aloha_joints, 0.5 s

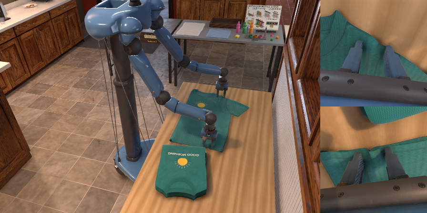R joints 7 24 59 0 -82 -96, 565 -276 815, 0 0 -100, -100 1 0, 43. L joints 13 28 52 0 -80 -103, 576 327 815, 0 0 -100, 100 -1 0, 43. Torso joints 770. Base. Camera 686 -1541 2034, -27 77 -58, 95 30 -4
[0.222, 0.486, 0.906, 0.002, -1.391, -1.806, 0.45, 0.124, 0.411, 1.029, 0.000, -1.439, -1.683, 0.46, 0.770, 0.000, 0.000, 0.000]

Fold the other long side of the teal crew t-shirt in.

[0.221, 0.467, 0.932, -0.002, -1.400, -1.804, 0.33, 0.125, 0.386, 1.062, 0.001, -1.447, -1.684, 0.33, 0.769, 0.000, 0.000, 0.000]
